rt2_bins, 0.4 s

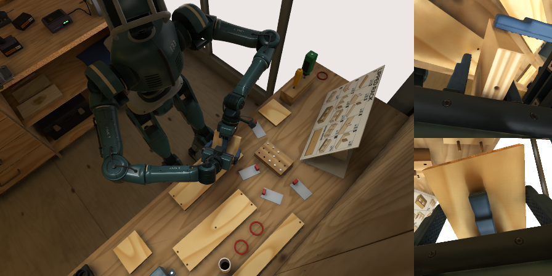R 456 -10 161, -34 74 -58, -91 -42 0, 110. L 456 -10 146, 25 -52 -82, 36 -74 58, 34. Base. Camera 823 -349 1147, -40 28 -87, 68 72 -8

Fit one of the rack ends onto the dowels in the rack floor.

0 128 128 128 128 128 128 23 128 128 128 128 128 128 255 128 128 128
